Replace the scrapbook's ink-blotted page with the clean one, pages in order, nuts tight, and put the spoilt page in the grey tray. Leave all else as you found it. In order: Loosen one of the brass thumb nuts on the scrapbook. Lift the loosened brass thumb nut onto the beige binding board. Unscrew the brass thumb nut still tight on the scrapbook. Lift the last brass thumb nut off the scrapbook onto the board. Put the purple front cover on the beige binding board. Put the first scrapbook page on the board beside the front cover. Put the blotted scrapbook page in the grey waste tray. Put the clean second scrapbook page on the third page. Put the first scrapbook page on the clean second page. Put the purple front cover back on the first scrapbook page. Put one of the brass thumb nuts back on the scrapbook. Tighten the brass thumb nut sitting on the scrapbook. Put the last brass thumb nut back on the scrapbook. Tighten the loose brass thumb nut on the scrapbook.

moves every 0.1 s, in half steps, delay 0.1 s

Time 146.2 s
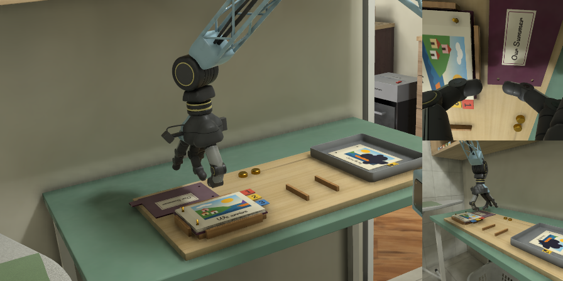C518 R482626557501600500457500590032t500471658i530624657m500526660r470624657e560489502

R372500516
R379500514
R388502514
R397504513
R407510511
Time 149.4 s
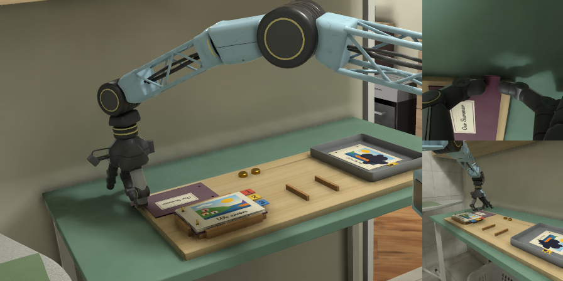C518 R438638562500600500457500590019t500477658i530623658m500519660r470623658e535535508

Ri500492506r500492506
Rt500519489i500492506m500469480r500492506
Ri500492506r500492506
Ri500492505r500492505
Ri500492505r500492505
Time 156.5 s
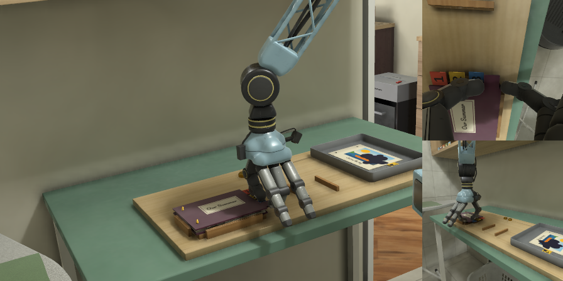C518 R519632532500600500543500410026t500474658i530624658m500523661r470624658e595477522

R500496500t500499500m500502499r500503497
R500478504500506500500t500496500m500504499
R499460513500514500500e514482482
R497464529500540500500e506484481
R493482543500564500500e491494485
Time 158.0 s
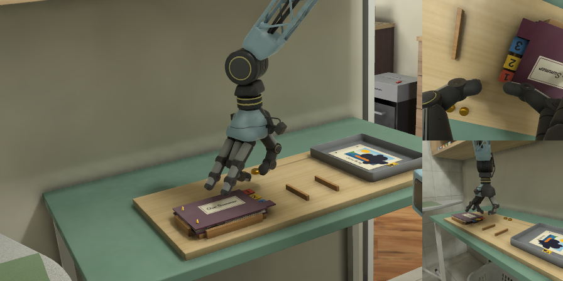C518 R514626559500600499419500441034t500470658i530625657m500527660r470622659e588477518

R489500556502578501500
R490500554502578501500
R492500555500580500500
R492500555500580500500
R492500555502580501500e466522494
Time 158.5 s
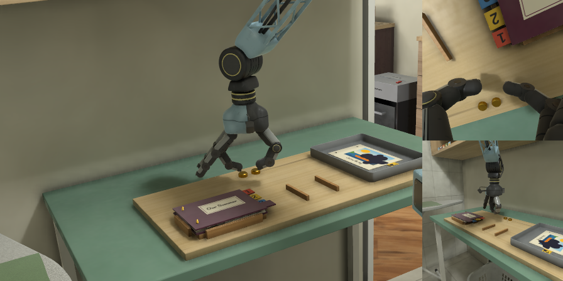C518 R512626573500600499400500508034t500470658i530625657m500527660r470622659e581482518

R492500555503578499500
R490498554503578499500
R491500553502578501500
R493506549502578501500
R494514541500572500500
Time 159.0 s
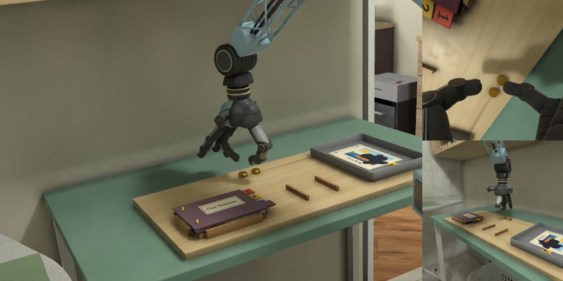C518 R509626587500600500429500570034t500470658i530625657m500527660r470622659e573488518

R494528530500546500500
R499538519
R501528509502502501500
hold
hold
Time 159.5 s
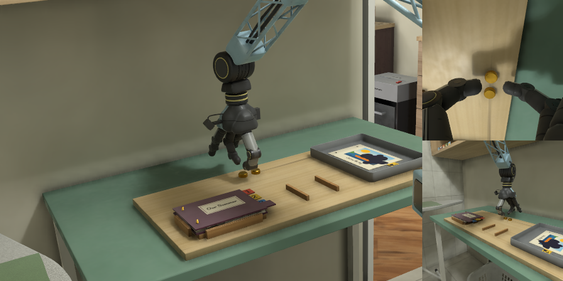C518 R508632594500600499457501590034t500470658i530625657m500527660r470622659e567496521

R501498498
hold
R498506499
R498516499
R501524498
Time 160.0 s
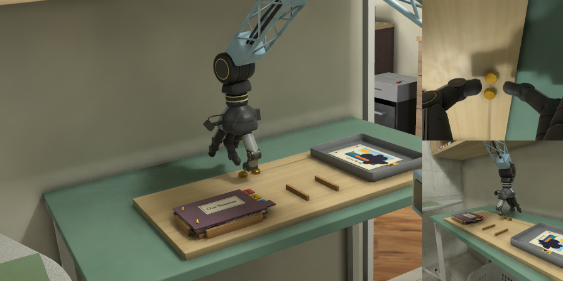C518 R508632594500600500457500590034t500470658i530625657m500527660r470622659e567496521

R501524498
R503516499
R500508500
hold
R500500500
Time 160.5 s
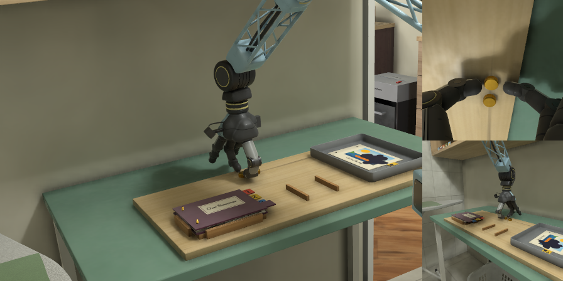C518 R508637593500600500457500590034t500470658i530625657m500527660r470622659e566498522

hold
Rt500504500m500499500r500502498
Rt500507500m500495500
hold
Rm500495500r500503497
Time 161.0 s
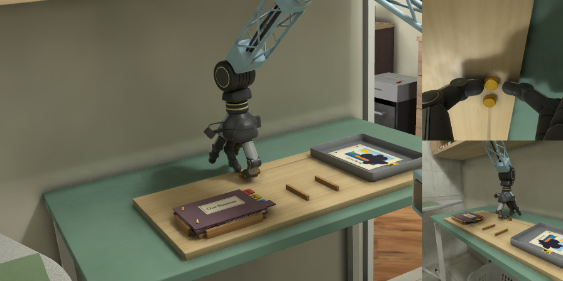C518 R508637593500600500457500590027t500475658i530625657m500525660r470621660e566498522

Rm500495500
Rt500502500m500495500
Rt500503500m500495500
Rt500504500m500495500
Rt500500499i500499501m500498499
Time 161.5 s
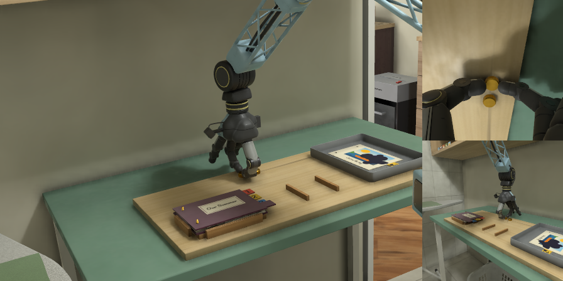C518 R508637594500600500457500590018t500478658i530625657m500519660r470621661e566498522

Rt500502498i500495504m500495497r500501499
Ri500494505r500499501
Rt500504498i500494505m500495498r500498501
Ri500495504r500499501
Ri500494504
Ri500494504r500496503
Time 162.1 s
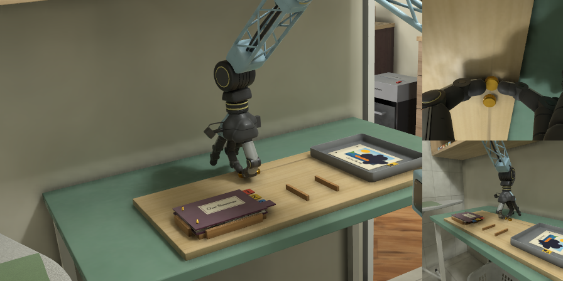C518 R508637593500600500457500590017t500477658i530618662m500518660r470618663e566498522

Ri500496503r500498501
Ri500506495r500502498
Ri500506495r500506496
Ri500506495r500506495
Rr500504496
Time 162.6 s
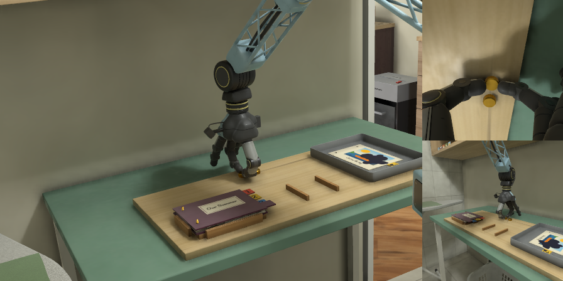C518 R508637593500600500457500590017t500477658i530617662m500518660r470619662e566498522

hold
Rr500503498
hold
hold
hold
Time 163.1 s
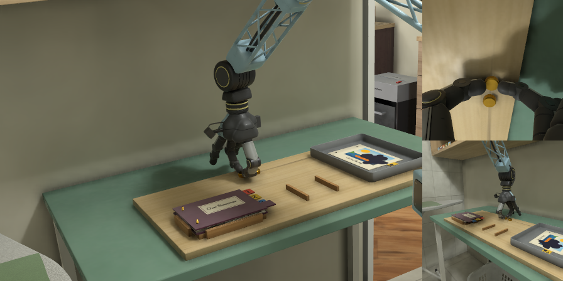C518 R508637593500600500457500590017t500477658i530619660m500518660r470621660e566498522

hold
R500472500
R497448497500496500500
R491436485500478500500
R484450472500454500500
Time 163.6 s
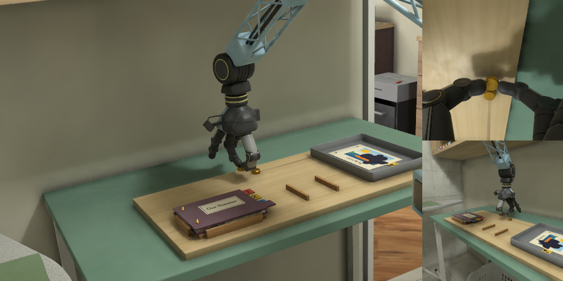C518 R508631593500600500455500589017t500478658i530619660m500518660r470622659e567495521

R474470459500424500500
R469482446498400499500
R465494438498390499500
R462496436498388499500e511490500
R462496436500388500500e508492501
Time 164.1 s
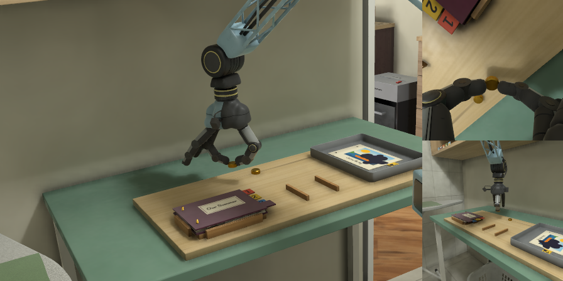C518 R500625581500600500406500534017t500478658i530619660m500518660r470622659e572490519

R462496436500386500500e509496504
R464498437497386501500e511500509
R464496437497388501500e511502511
R462494436497388501500
R462496436500388500500
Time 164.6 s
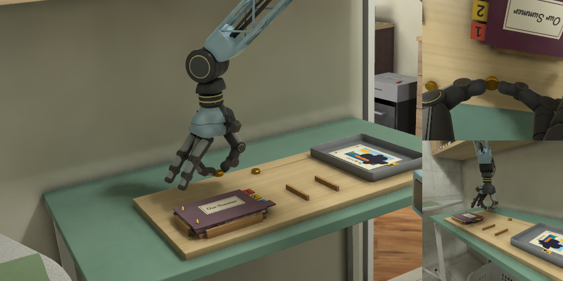C518 R491624565500600500421500439017t500478658i530619660m500518660r470622659e575489520

R463498439500386500500
R462498436498386499500
R462496436497388501500
R462496436497388501500
R462496434499388502500
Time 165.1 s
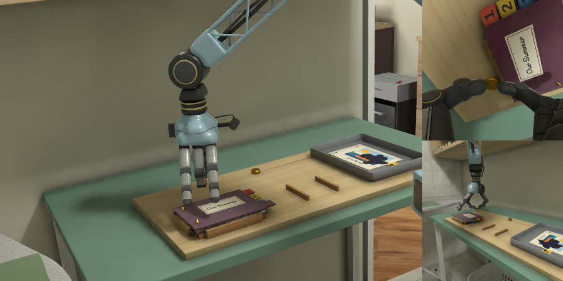C518 R481623549500600500508500400017t500478658i530619660m500518660r470622659e575491524

R462496436500388500500
R464496437500390500500
R464498441497396501500
R471496451497416501500
R480498465499438502500
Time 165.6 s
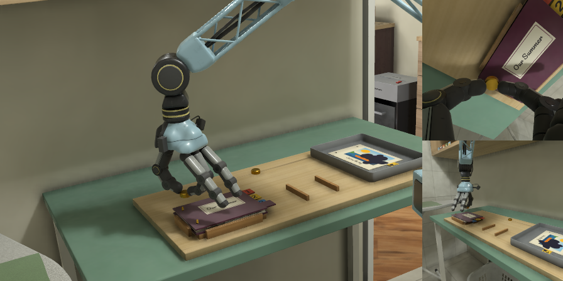C518 R472623533500600500586500449017t500478658i530619660m500518660r470622659e573497528

R489498480500466500500
hold
hold
hold
hold
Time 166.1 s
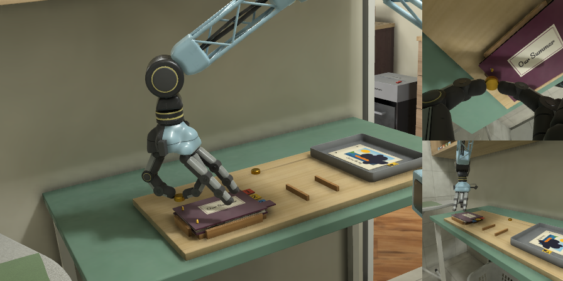C518 R470622530500600500595500469017t500478658i530619660m500518660r470622659e572500530

hold
R502512510
R505524519500498500500
R505530519
R502524510
R502512501
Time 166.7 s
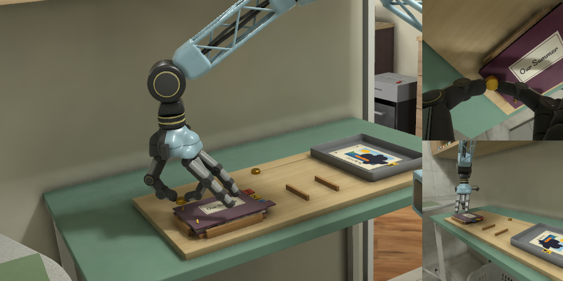C518 R470626533500600500595499469017t500478658i530619660m500518660r470622659e572502531

hold
hold
hold
hold
R501502498502538501500
R503504499502578501500e484476465
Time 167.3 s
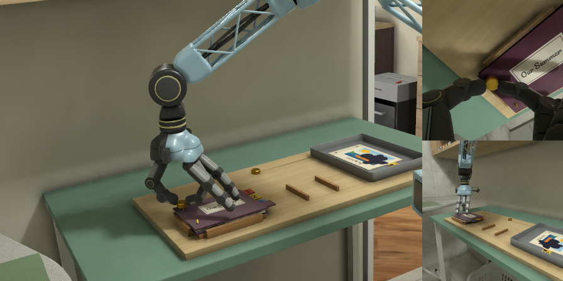C518 R470628533500600500595500469017t500478658i530619660m500518660r470622659e571503532

R502504496500598500500
R501504498500598500500
R500504500500598500500
R501502498502600501500
R500502500502602501500
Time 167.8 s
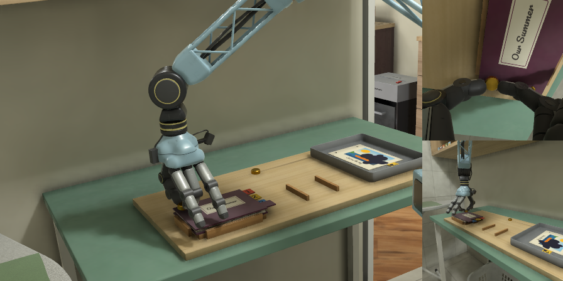C518 R470629532500600500547500412017t500478658i530619660m500518660r470622659e567498523

R501502498500602500500
R500502500500602500500
R500502500501602498500
R500502500501602498500
R499502497500602500500
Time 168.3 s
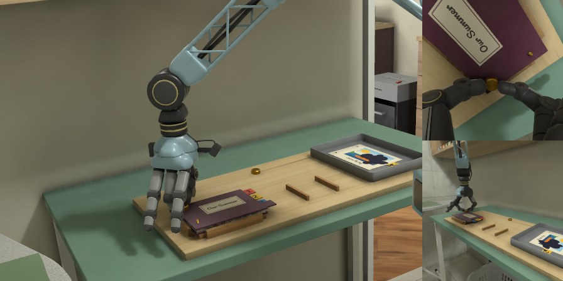C518 R470630532500600500460500409017t500478658i530619660m500518660r470622659e563494513

R499500497502602501500
R500500500502600501500e477492451
R500502500500600500500
R500500500500602500500
R500500500501602498500
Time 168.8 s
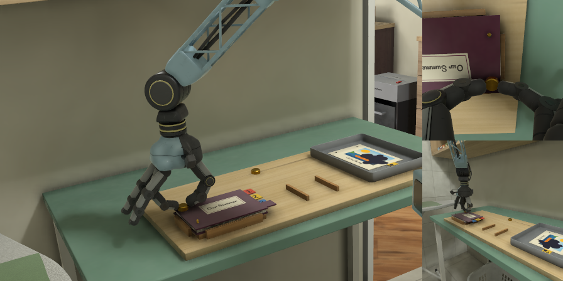C518 R470630532500600500403500474017t500478658i530619660m500518660r470622659e558491502

R500500500501602498500
R500500500502602501500
R500500500502602501500
R500500500502602501500
R499500502500602500500
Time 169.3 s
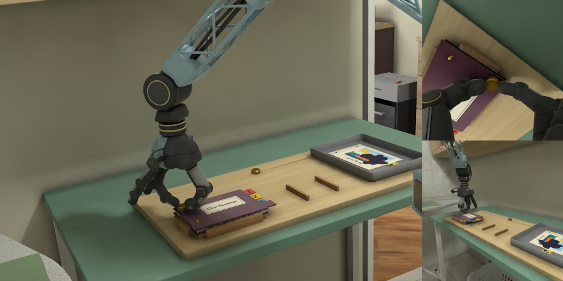C518 R470630532500600500420500560017t500478658i530619660m500518660r470622659e553491491

R501500503500602500500
R501500503501602498500
R502500501501602498500e475510451
R502500501503602499500
R500500500502602501500
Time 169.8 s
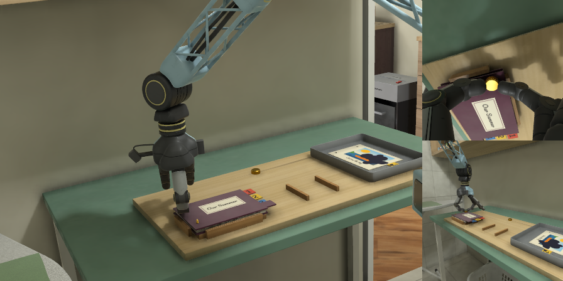C518 R470630532500600500498500600017t500478658i530619660m500518660r470622659e548493481

R502500501502602501500
R502500501500602500500
R502500501501602498500
R502500501501602498500
R502500501503602499500
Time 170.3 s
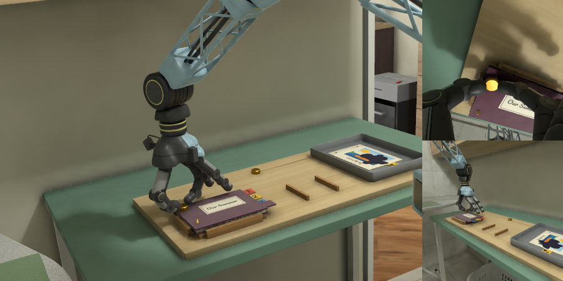C518 R470630532500600500577500564017t500478658i530619660m500518660r470622659e543496471

R502500501502602501500
R502500501502602501500
R502500501500602500500e481526457
R500500500500598500500
R500500500500570500500
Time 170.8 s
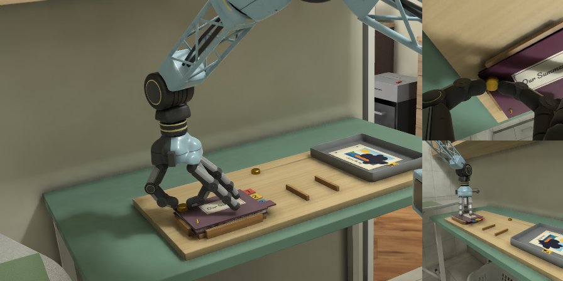C518 R470630532500600500598500479017t500478658i530619660m500518660r470622659e539500461

R500500500500532500500
hold
R502500501501500498500
hold
hold
